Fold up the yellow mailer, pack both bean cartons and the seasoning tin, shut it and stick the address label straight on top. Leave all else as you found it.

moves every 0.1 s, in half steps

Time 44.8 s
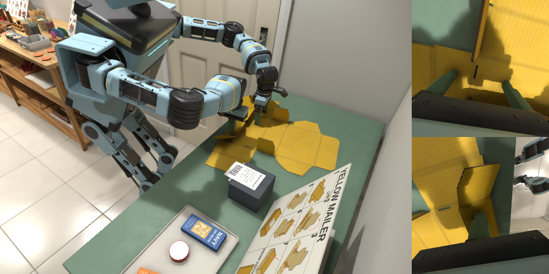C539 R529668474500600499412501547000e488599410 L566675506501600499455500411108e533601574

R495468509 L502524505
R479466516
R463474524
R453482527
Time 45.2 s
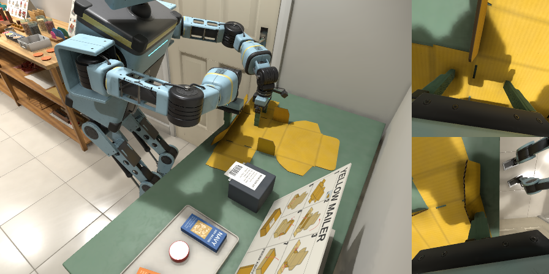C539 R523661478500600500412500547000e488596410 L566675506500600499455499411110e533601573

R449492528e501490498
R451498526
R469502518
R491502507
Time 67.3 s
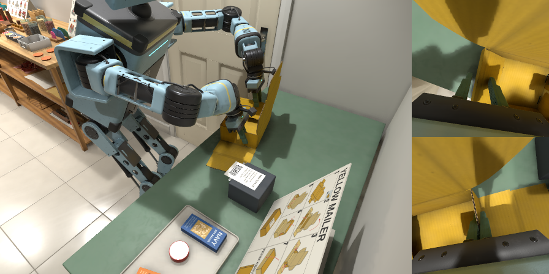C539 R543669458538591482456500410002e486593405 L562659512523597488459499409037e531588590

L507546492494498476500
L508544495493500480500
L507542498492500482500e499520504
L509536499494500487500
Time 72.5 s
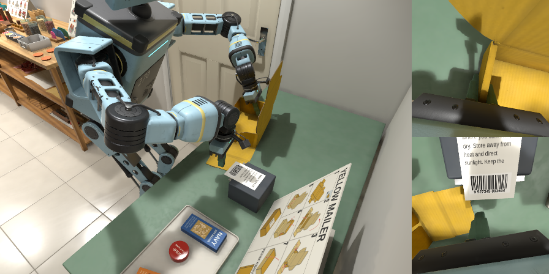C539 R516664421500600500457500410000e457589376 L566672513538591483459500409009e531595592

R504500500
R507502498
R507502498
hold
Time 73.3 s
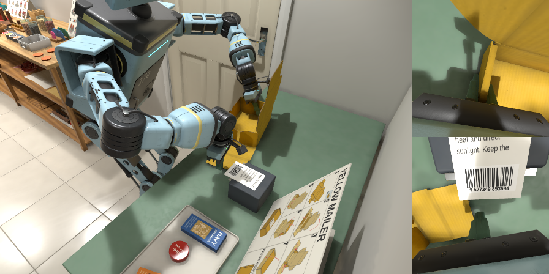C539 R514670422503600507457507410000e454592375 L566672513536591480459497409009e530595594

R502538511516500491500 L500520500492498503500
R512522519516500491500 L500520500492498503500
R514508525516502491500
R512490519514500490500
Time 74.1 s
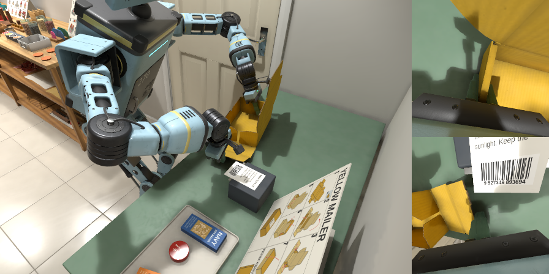C539 R518663429517595528459532415000e447595371 L566672513536591481459497409009e530595594

R523436530515498489500e493478495 L500520500505500498500
R526436538514498490500
R530438544514500492513 L500520500503500499500
R533444547512500492500
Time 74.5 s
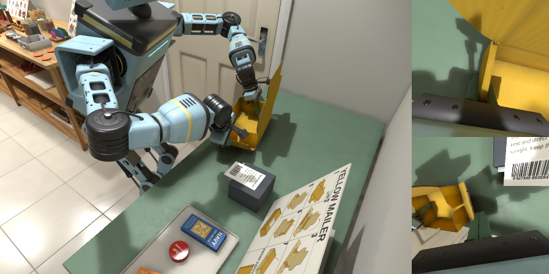C539 R523649437523590537463544418007e448591372 L566672513538591483459500409009e530595593

R532456546507500492525
R530468550504500495500
R529478552501500498512
R529490552e548488527
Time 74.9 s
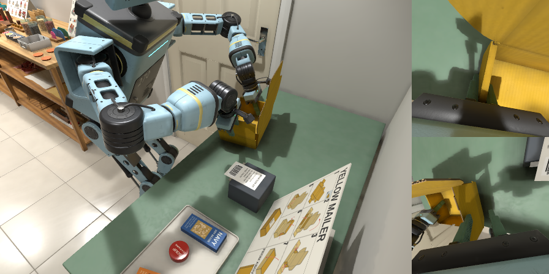C539 R529643448526588539464546419037e455589375 L566672513538591483459500409009e531595592

R528506549497500501500
R521538536492500503500
R512566524489502506500
R511554521486502508500
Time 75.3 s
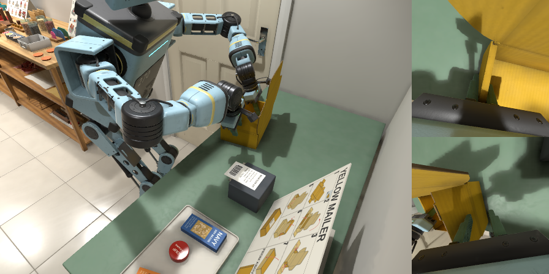C539 R532651455523591534462540417037e465590382 L566672513538591483459500409009e531595592

R514528525482500508500
R517510524478502507500
R517510524476502508500
R519512522475502510500
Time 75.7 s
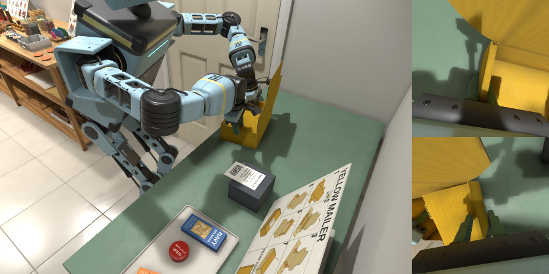C539 R535653460518597518459523412036e475588391 L566672513538591483460500409009e531595592

R522512521475502510500
R520518516473504505500e544484558
R517524506472504496500e535484550
R514528503472504489500
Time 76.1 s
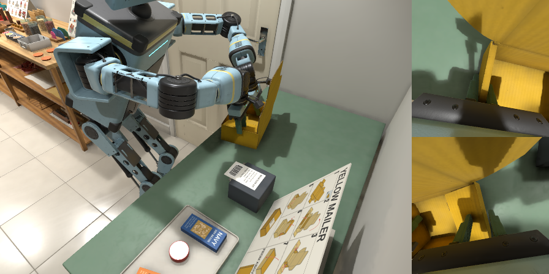C539 R538657463517598498457505410037e484585402 L566672513538591483460500409009e531595592

R515530501476502484500
R513538501482502480500
R513542501486502480500
R511544498490500481500
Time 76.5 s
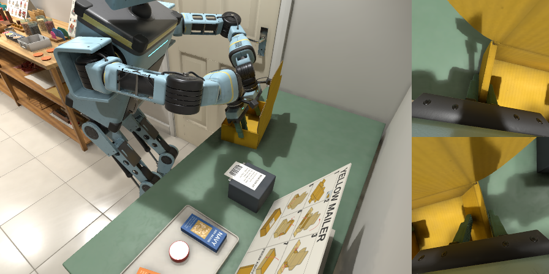C539 R540664464531594485456500410037e488586408 L566672513538591483460500409009e531595592

R508542495491500484500
R507536492
R507530492497500497500
R507518494
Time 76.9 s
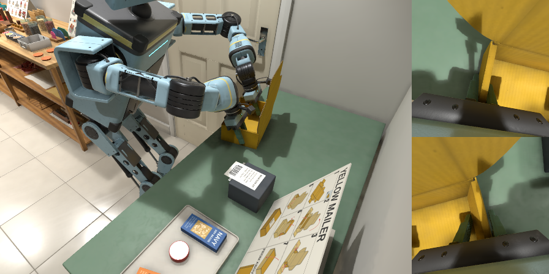C539 R542670462537591482456500410037e489590409 L566672513538591484460500409009e531595592

R503508497
hold
hold
R496504488499500502463
R491504479
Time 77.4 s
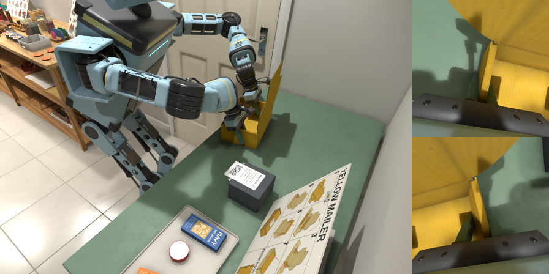C539 R541670462537591483457501410028e488590409 L566672512537591483459500409009e531595592

R493504480
hold
R501506496
hold
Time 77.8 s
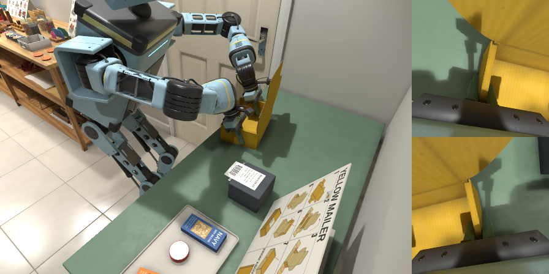C539 R540670460537591483457501410009e487590407 L566672512537591483459500409009e531595592

hold
R501518496499504502507
R503530499
R503530499
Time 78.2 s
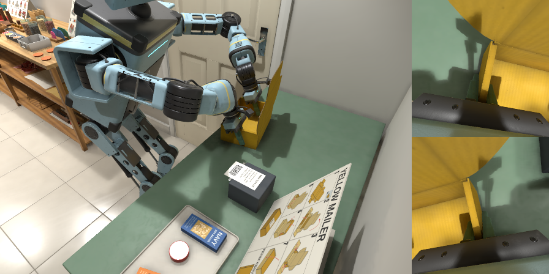C539 R540672460537591483457501410010e487591407 L566672512537591483459500409009e531595592

R501522498499502502507
hold
hold
hold
R503514499497502501490 L500516504
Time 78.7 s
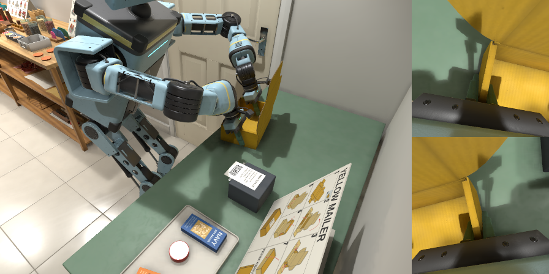C539 R540672460537591483457501410010e487591407 L566672512537591483459500409009e531595592

R499502502 L499504504
R497492503498502499532 L496492500500498500533
R497488503 L496488500
hold
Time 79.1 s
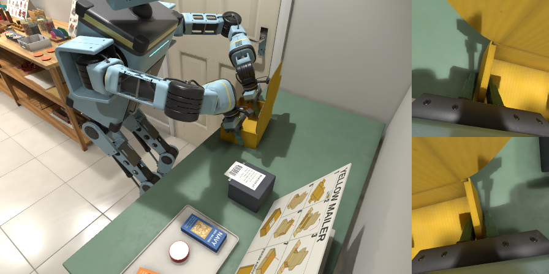C539 R540671460537591482456500410026e487590407 L565671513537591483460500409031e530594593

R499498502499500502500
R500502500
hold
R497492501 L496494500
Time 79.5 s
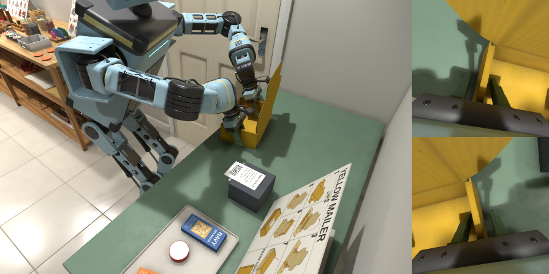C539 R540671460536591482457500410042e487590407 L565671513537591483460500408042e530594593

R481450510502500501500 L483462506
R464406516503502503500e492440488 L469426514501500503500
R451394511505508510500e484428481 L463408518503500503500
R445406494509516516500 L465412525504500506500
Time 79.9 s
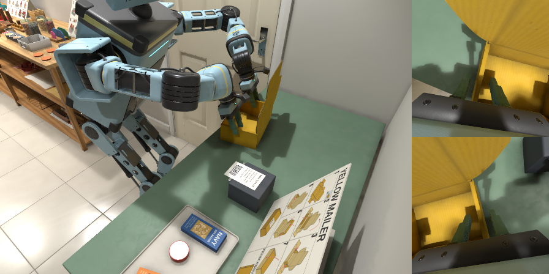C539 R533654463533593483454500411042e485580405 L559657515536592484460500409042e529587597

R440436460518534526500 L485422546506500513500
R435470428525552535500 L501442569510500523500
R432486408523564528500 L516448581511500528500
R427494399514568518500 L519456580512500526500
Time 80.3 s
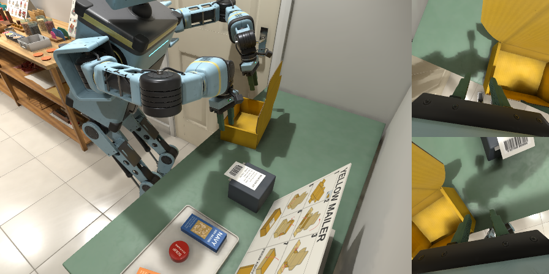C539 R520645449510599491427502432042e473577390 L559643528523597489459500409042e524580607

R422500395505568508500e408500422 L512474552507500515500
R422504395501570503500e402500431 L505492521
R423508394499572502500e396510437 L501500503501500503500
R425510392499570502500e385514441
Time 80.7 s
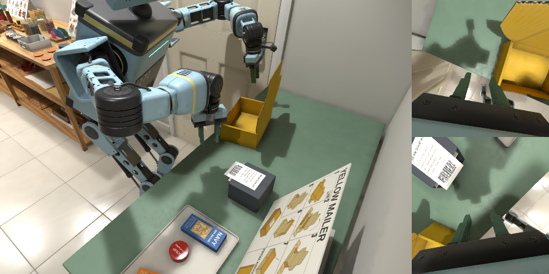C539 R503645427502600492403500478042e452578374 L560640535516598492459499409042e523579610

R425508392499570502500
R423508394497570501500
R423508394497570501500
R425508394497570501500
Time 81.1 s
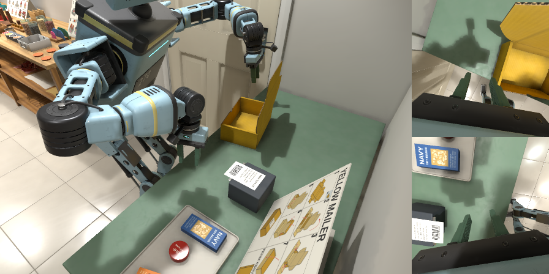C539 R487647404498600492405500530042e425583365 L560639535516598492459499409042e523579610

R427508395499570502500
R427508395499570502500
R425508394497570501500
R424508396497568501500
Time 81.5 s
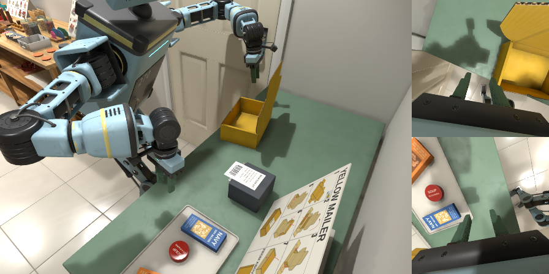C539 R471649381493600495434499575042e400588366 L560639535516598492459499409042e523579610

R424506396498568499500e413522525
R425506394497570501500e427526523 Le499494497
R426508397497568501500
R426508397497568501500
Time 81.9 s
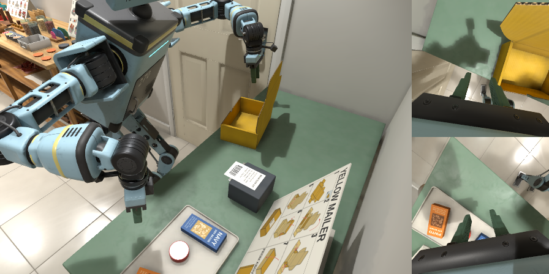C539 R455650358492600499480500598042e383593371 L560639535516598492459499409042e523578610

R428514398497570501500
R431524401497570501532e479508511
R438546414497568501500e489510506
R453560433498558499500e499508502
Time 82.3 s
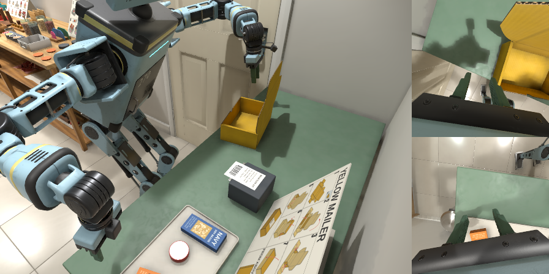C539 R440656337491600503532500595061e378595374 L560640535516598492459499409042e523578610

R476542463498534499500
R494514487497512501500
hold
hold
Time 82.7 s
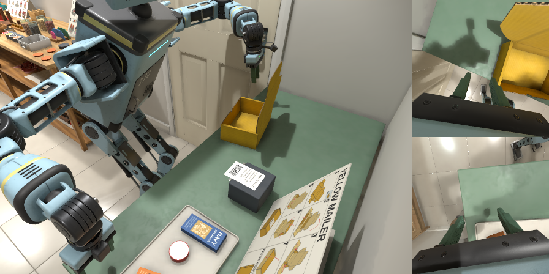C539 R436662332492600504547500588074e378595373 L560640535516598492459499409042e523578610

hold
hold
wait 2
R499500502
hold
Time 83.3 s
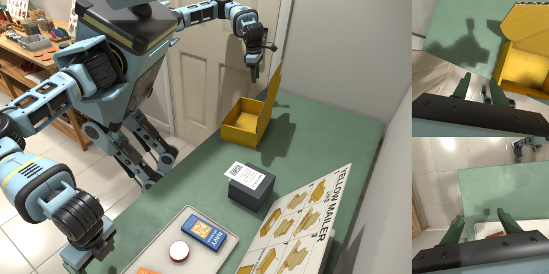C539 R437662332492600504546500589074e378595373 L560639535516598492459499409042e523578610

hold
hold
B501498504
B503491515
B505483530
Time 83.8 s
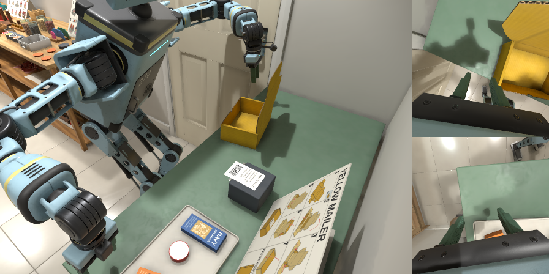C539 R440661331492600503545501589074e381595371 L560639536516598492461499408042e521578610

B508476541
B509473546
B509475544
B507480536
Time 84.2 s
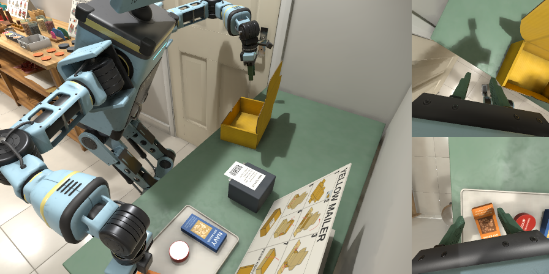C539 R464662324491600503533500595074e400595356 L556639542517598495473500404042e508578612

B504488522
L499500504
hold
hold
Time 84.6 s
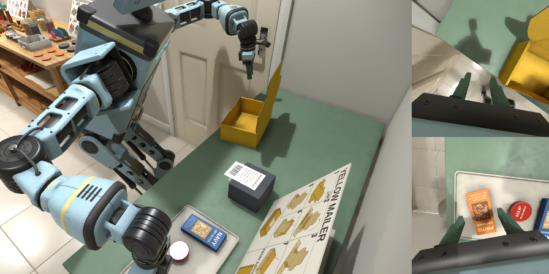C539 R471662323491600502529500596074e406595353 L555639545517598495477499403042e504578612

hold
hold
hold
hold
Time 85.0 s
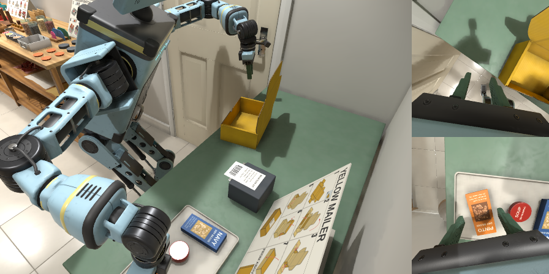C539 R471662323491600502529500596074e406595353 L555639545517598495477499403042e504578612

R515520495500498500500
R528540489
R523544491500498500500
R508538497
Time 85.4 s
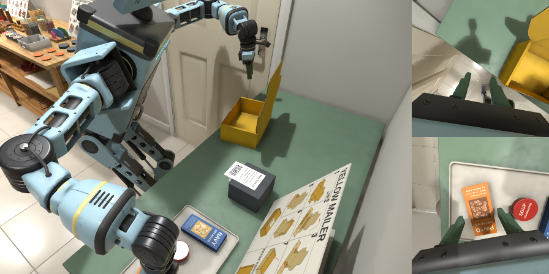C539 R475668321491600502528500596074e412594351 L555639545517598495477499403042e504578612

R500522500
hold
R500500500
R500500500501500498470
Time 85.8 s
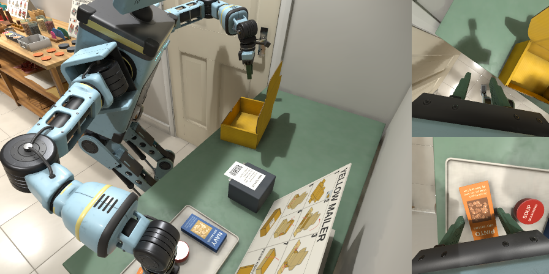C539 R475671321491600502528500596074e413593351 L555639545517598495477499403042e504578612

hold
hold
hold
hold
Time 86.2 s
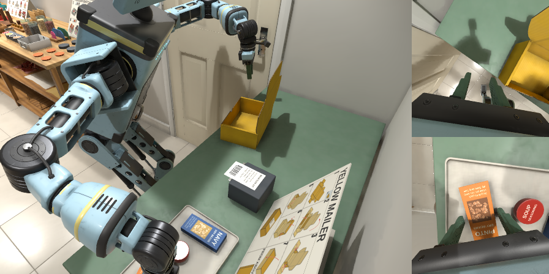C539 R475671321492600503528500596072e413594351 L555639545517598495477499403042e504578612

hold
hold
hold
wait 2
R504450506500492500500
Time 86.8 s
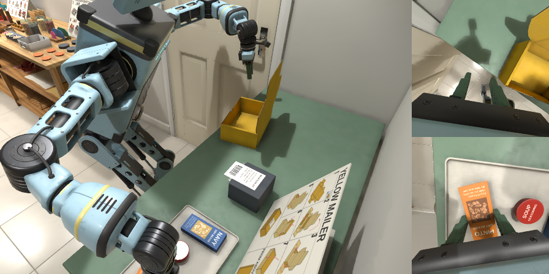C539 R475671321492600503528500596057e413594351 L555639545517598495477499403042e504578612

R509398516500480500500e476508506
R516382536500462500500
R524396556501446503500
R534430579501438503500
